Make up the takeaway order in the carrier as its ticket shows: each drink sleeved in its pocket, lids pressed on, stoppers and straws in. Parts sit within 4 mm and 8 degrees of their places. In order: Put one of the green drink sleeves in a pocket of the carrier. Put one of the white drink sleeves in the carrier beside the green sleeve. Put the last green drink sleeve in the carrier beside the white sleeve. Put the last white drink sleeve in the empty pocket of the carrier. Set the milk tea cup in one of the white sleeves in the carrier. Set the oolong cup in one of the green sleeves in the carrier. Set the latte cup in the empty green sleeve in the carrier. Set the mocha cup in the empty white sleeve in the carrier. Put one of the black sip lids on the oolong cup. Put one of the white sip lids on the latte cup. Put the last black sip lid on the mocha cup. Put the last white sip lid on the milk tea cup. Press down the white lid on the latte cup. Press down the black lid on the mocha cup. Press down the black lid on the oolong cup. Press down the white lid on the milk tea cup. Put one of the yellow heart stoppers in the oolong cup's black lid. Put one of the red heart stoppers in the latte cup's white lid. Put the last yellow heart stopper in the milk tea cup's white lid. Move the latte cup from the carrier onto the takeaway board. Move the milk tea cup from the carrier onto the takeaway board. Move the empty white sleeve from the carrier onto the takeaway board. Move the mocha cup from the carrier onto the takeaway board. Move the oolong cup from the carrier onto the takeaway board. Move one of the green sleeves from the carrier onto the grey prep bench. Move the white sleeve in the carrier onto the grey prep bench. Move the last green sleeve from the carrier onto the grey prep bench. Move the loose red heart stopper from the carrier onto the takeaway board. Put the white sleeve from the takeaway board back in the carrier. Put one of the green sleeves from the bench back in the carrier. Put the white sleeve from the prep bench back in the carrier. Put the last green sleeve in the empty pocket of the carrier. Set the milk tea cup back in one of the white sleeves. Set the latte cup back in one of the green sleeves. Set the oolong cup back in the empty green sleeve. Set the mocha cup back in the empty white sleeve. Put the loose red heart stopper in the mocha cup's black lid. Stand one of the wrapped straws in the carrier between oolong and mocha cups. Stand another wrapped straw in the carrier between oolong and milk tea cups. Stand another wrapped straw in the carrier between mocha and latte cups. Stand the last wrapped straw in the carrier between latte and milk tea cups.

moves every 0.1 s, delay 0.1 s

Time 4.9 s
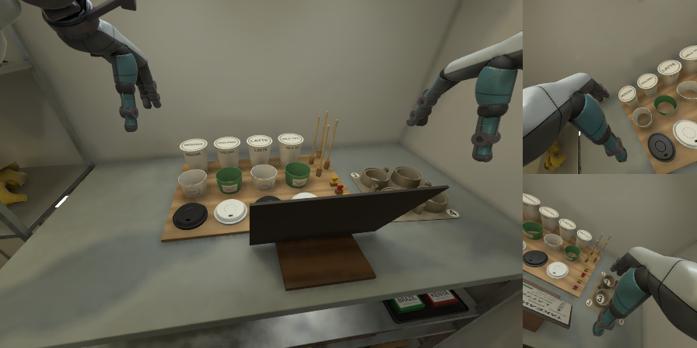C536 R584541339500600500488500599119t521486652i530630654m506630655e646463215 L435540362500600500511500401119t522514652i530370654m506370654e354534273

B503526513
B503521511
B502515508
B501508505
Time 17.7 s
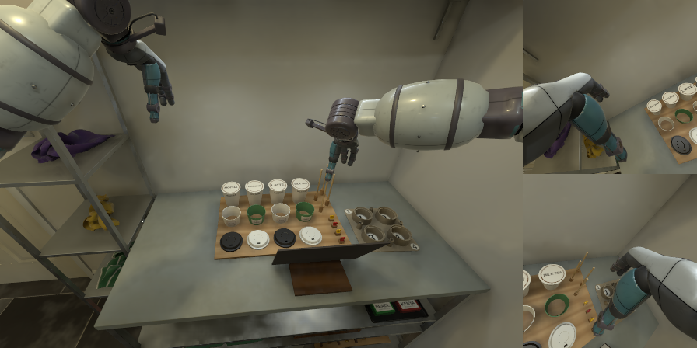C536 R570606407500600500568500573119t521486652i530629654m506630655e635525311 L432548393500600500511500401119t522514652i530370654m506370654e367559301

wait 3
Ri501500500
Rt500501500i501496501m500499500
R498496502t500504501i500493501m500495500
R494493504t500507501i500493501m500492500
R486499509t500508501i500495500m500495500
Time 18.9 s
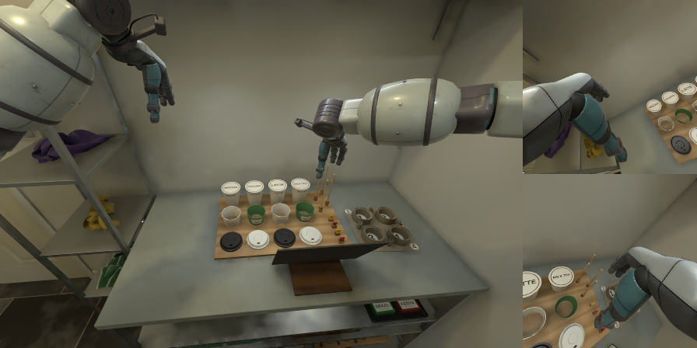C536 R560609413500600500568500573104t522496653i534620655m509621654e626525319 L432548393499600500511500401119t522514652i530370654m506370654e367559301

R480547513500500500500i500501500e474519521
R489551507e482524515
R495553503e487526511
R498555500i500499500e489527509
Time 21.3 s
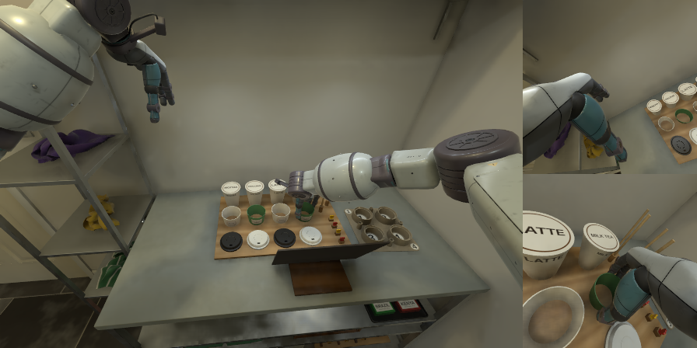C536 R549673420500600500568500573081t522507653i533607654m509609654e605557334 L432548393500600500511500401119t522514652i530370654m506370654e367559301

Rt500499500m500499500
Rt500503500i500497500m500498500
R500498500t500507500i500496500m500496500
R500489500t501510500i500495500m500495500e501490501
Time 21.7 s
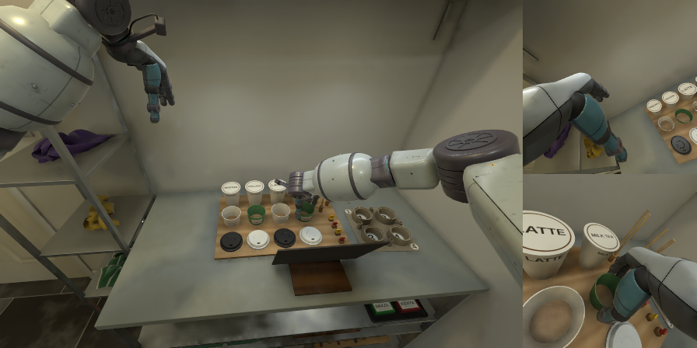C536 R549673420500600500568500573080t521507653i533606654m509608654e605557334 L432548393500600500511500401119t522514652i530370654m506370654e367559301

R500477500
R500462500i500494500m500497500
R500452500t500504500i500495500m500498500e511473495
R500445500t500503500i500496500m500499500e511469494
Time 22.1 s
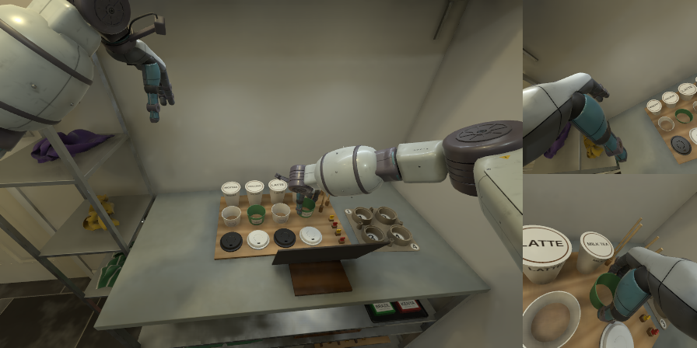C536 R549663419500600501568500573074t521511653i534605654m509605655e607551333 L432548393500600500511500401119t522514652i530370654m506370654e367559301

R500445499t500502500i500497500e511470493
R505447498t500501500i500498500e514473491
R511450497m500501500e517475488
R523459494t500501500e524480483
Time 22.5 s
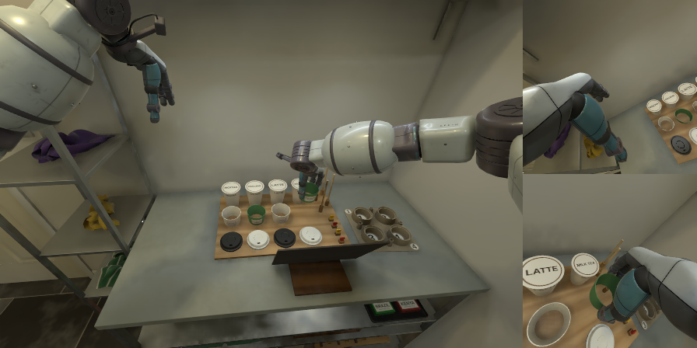C536 R550639419500600501568499573074t521510653i534604655m509605655e613539330 L432548393500600500511500401119t522514652i530370654m506370654e367559301

R535471490499501500500i499499500e530485478
R546487485e536494474
R551496484500501500500t501500500e538499471
R553506484i500499500e536504470
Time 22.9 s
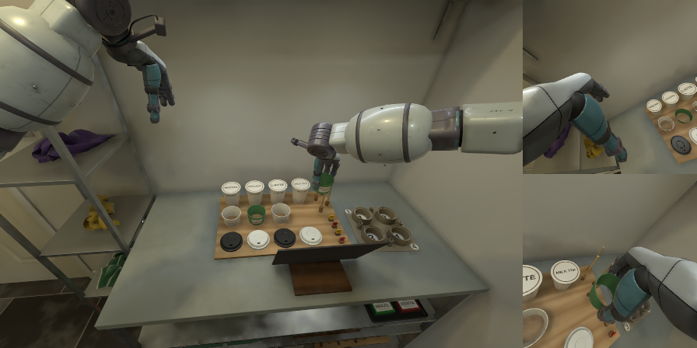C536 R564626415500600500569500572075t521510653i533604655m509606655e626532321 L432548393500600500511500401119t522514652i530370654m506370654e367559301

R552510485500501500500e533506470
R550515484499501500500t500501500e530509471
R550519484499502500500e528511472
R549520485
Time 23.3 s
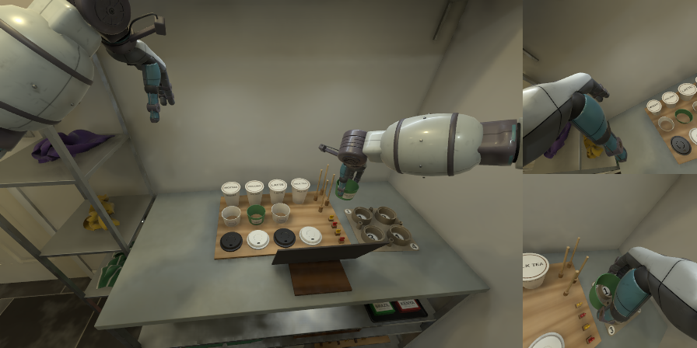C536 R587630408500600500570500571075t522509653i533604655m509606655e641535308 L432548393500600500511500401119t522514652i530370654m506370654e367559301

R549520485e527520468
R549521485500501500500
R550522484t499501500
R549521484501501500500
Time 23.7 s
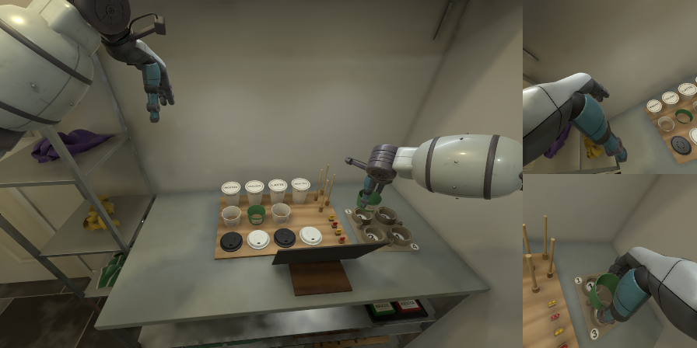C536 R609639401500600499571500570075t522509653i533604655m509606655e652542294 L432548393500600500511500401119t522514652i530370654m506370654e367559301

R549521485501502500500
R549521485e514506475
R548521485
R542521487
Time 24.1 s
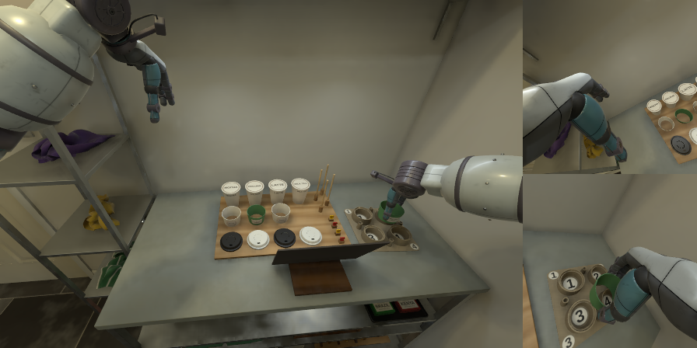C536 R630649395500600500573500569075t521509653i533604655m509606655e660546282 L432548393500600500511500401119t522514652i530370654m506370654e367559301

R534521490500501500500e507512485
R520519494
R508516497
R501509500t501501500
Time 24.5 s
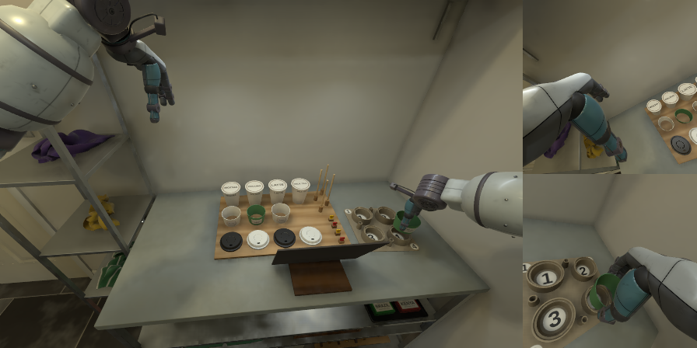C536 R645658390500600500573501568075t521509653i533604655m509606655e663550275 L432548393500600500511500401119t522514652i530370654m506370654e367559301

hold
hold
hold
hold
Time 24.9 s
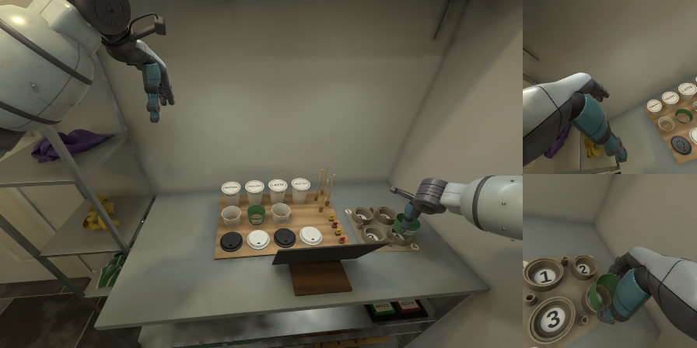C536 R646660390500600500573500568075t522509653i533604655m509606655e663551275 L432548393500600500511500401119t522514652i530370654m506370654e367559301

hold
Rt500501500
hold
hold
R500502500
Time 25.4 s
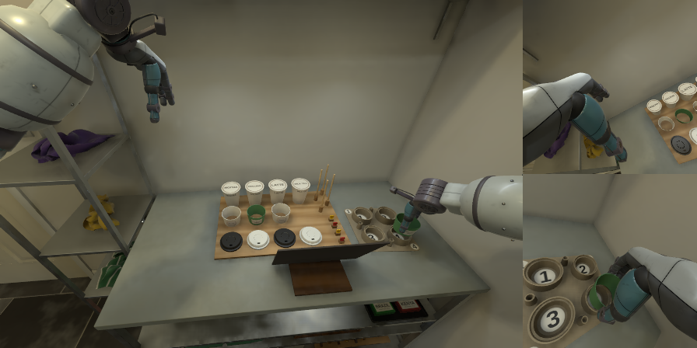C536 R646660390500600500573500568075t522509653i533604655m509606655e663551275 L432548393500600500511500401119t522514652i530370654m506370654e367559301

R501505501
R502507502500500499500
R502507502
R501506502
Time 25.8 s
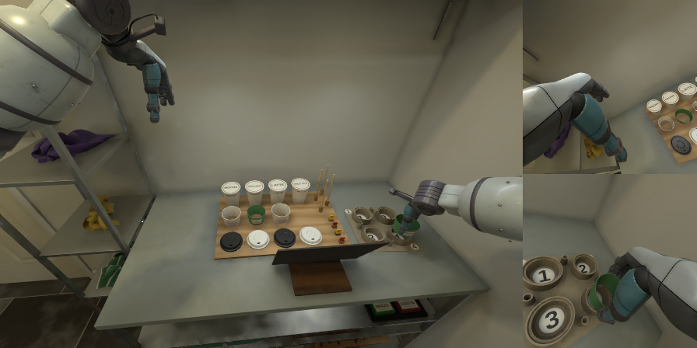C536 R646662391501600500573500568075t522509653i533604655m509606655e662551277 L432548393500600500511500401119t522514652i530370654m506370654e367559301

R501506501501500500500
R500507501
R500508500
R500507500
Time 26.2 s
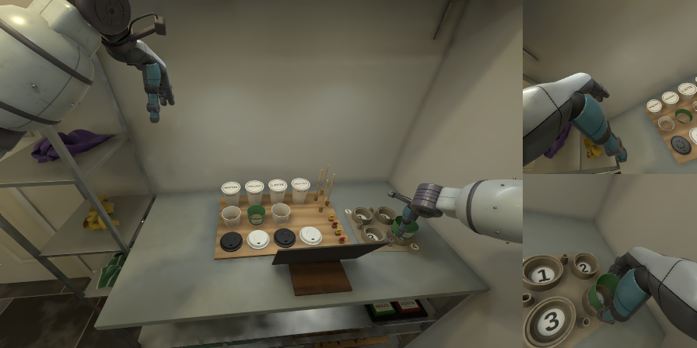C536 R646665391501600501573499568075t522509653i533604655m509606655e661552278 L432548393500600500511500401119t522514652i530370654m506370654e367559301

R501506500
hold
hold
hold
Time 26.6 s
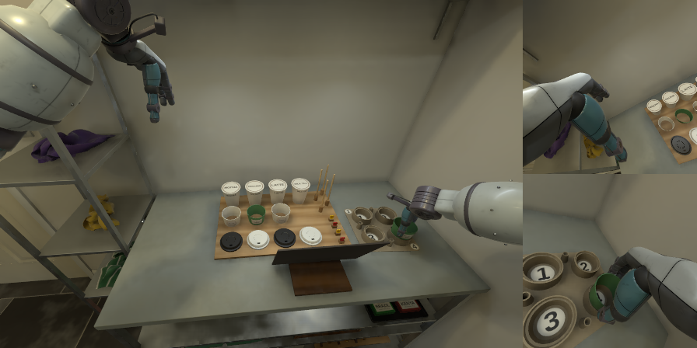C536 R647667391501600501573499568075t522509653i533604655m509606655e661553279 L432548393500600500511500401119t522514652i530370654m506370654e367559301

R500501500
R500502500t500501500i500499500
Rt500499500i500501500m500501500
hold
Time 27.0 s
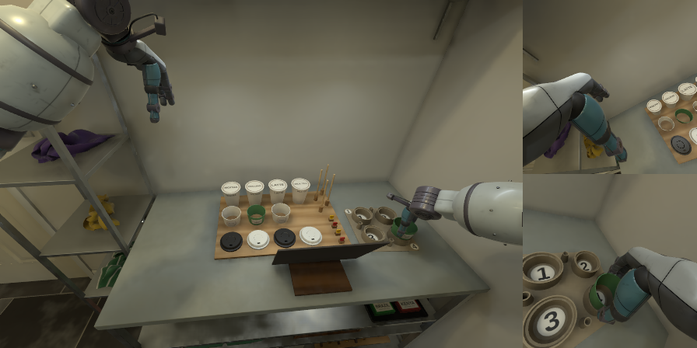C536 R647667391501600501573499568075t522509653i534604655m509606655e661553279 L432548393500600500511500401119t522514652i530370654m506370654e367559301

Rt500498500i500502500m500502500
Rt500498500i500502500m500502500
Rt500495500i500505500m500505500
R500498500t500492500i500509500m500508500
R500490500t500490500i500512500m500510500
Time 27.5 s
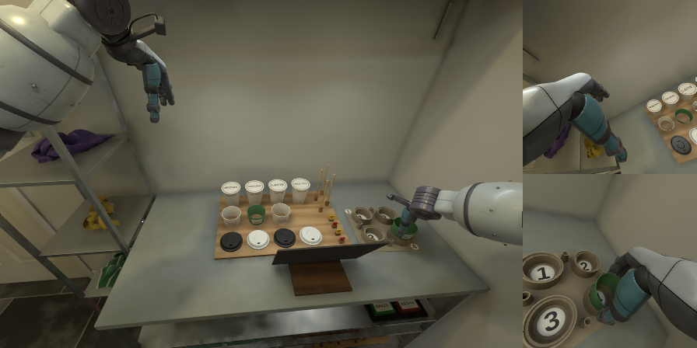C536 R646667391501600501573499568084t521505653i534609655m509610655e661553279 L432548393500600500511500401119t522514652i530370654m506370654e367559301

R499480500t500492500i500509500m500509500
R496473500i500505500m500505500
R490473500
R477482501e498493505
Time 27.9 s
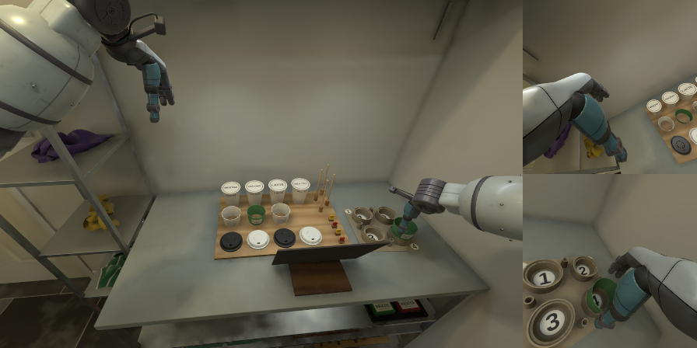C536 R645658391501600501573499568103t521496653i534620655m509620655e662552276 L432548393500600500511500401119t522514652i530370654m506370654e367559301

R463491503499499500500
R452497505499498500500
R447501504499498500500
R446502504500498500500e485499528
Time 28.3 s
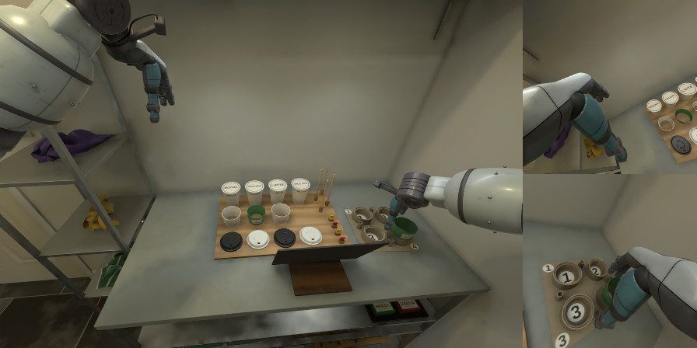C536 R628655392501600500572499569104t521496653i534620655m509620655e660550280 L432548393500600500511500401119t522514652i530370654m506370654e367559301

R446502505500498500500e483498529
R446501506e480500531
R446501507500498500500e479501531
R447504507499498500500e477502532
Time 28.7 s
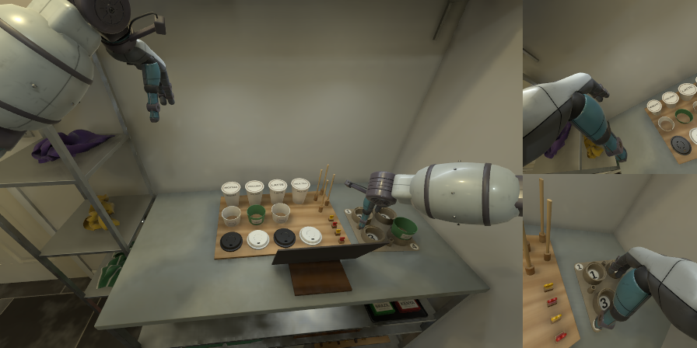C536 R604655395501600501570499571104t521496653i534620655m509620655e653550293 L432547393500600500511500401119t522514652i530370654m506370654e367559301

R447503508499498500500e474502533
R446500511e472501533
R447501512500498501500e469503533
R448502512500498500500e468504532
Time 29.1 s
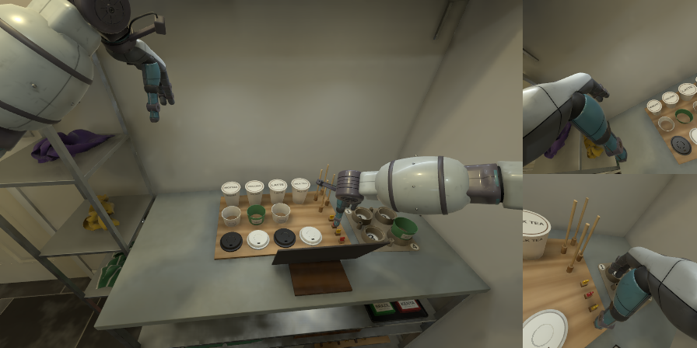C536 R581656398501600500568499573104t521496653i534620655m509620655e642551307 L432548393500600500511500401119t522514652i530370654m506370654e367559301

R448500514500498500500e466503531
R448503514500498500500e464505530
R448502516e462505528
R448501517500498500500e460505527
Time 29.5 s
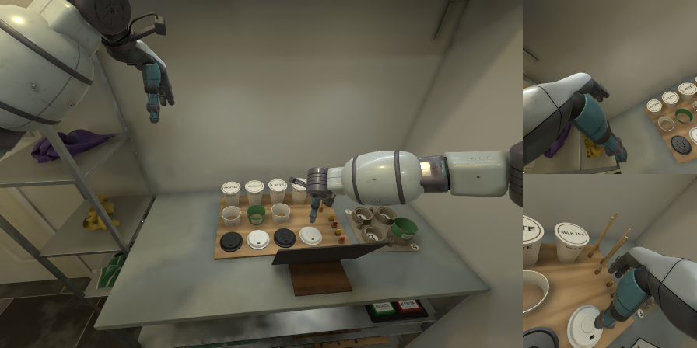C536 R558657404501600500566500575104t521496653i534620655m509620655e627552321 L432548393499600500511500401119t522514652i530370654m506370654e367559301

R449501517500498500500e460505525
R449503517500498500500e459507524
R450502518e458507521
R455505517501498501500e461507517
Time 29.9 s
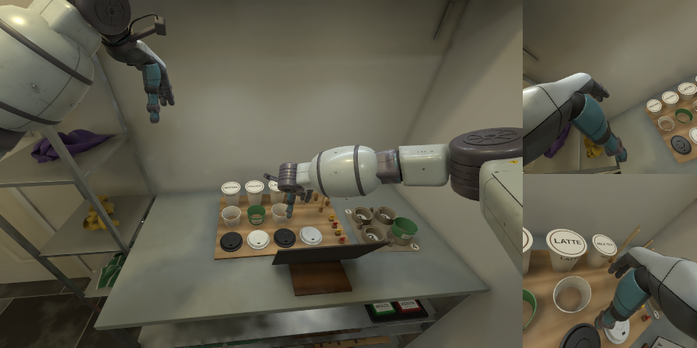C536 R535658412501600500564500577104t521496653i534620655m509620655e608555332 L432548393500600500511500401119t522514652i530370654m506370654e367559301

R463508514e466508513
R477512508500499500500
R490512504
R498507502
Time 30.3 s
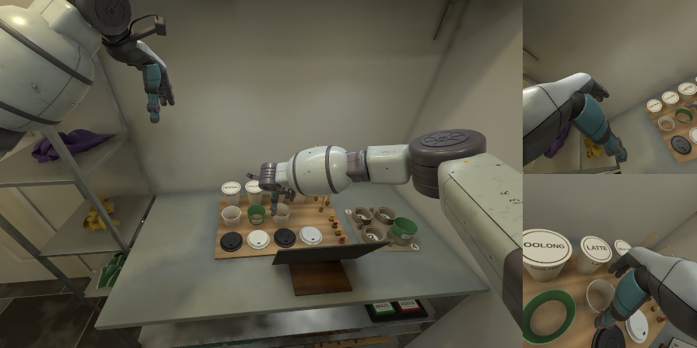C536 R522662417501600499563500578104t521496653i534620655m509620655e594559338 L432548393500600500511500401119t522514652i530370654m506370654e368559301

R500502500
hold
hold
hold
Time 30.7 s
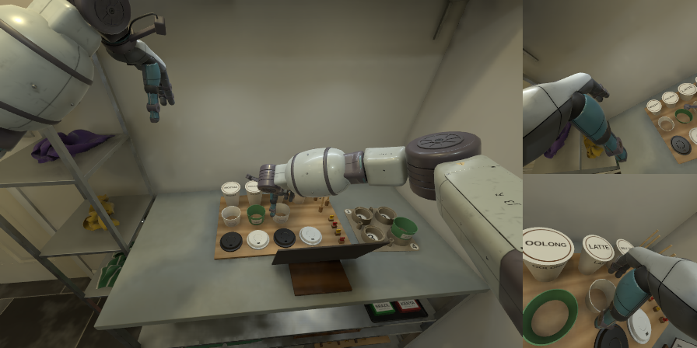C536 R521663417500600500563500578104t521496653i534620655m509620655e592560339 L432548393500600500511500401119t522514652i530370654m506370654e367559301

hold
R501513500t500501500i500498500m500499500
R502525499t500505500i500495500m500495500
R501525498500500501500t500508500i500492500m500492500e496512500
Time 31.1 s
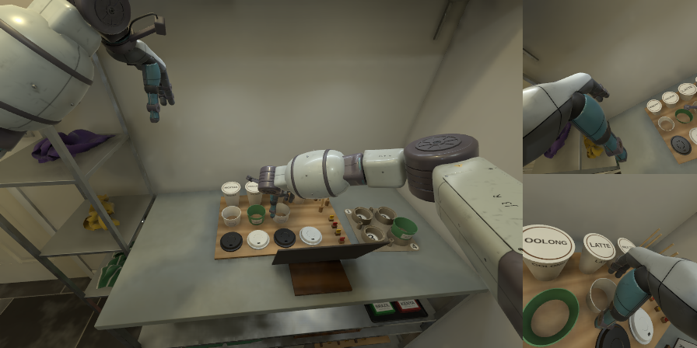C536 R521667417500600500563500578102t521496653i534619655m509619655e592561339 L432548393500600500511500401119t522514652i530370654m506370654e367559301

R500514501501500501500t500510500i500490500m500490500
R500506501t500501500i500499500m500499500
Rt500504500i500498500m500498500
Rt500501500i500499500m500499500
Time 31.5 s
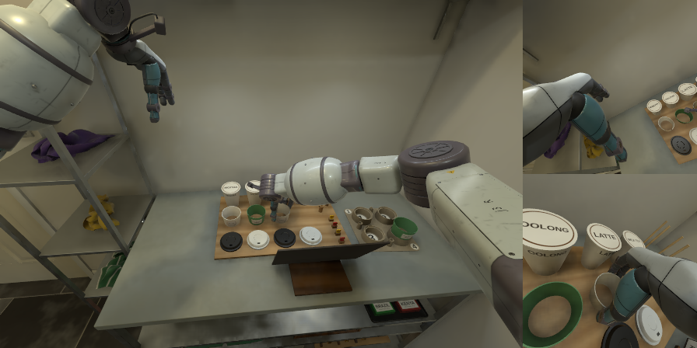C536 R522673417499600500563500578087t521504653i534611655m509612655e591565339 L432548393500600500511500401119t522514652i530370654m506370654e367559301

Rt500504500i500496500m500495500
Rt500504500i500496500m500495500
Rt500502500i500499500m500499500
Rt500506500i500497500m500498500
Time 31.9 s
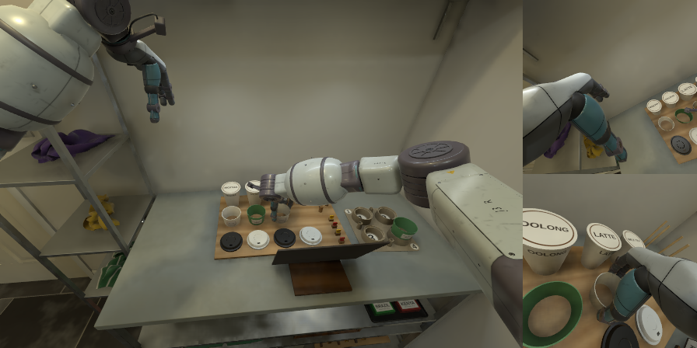C536 R522673417499600500563500578079t522508653i534607655m509607655e591565339 L432548393500600500511500401119t522514652i530370654m506370654e367559301

R500498500t500501500i500499500m500499500
R502490498t500501500m500498500
R508481496t500504500i500497500m500497499
R521478489t500508500i500495500m500496499
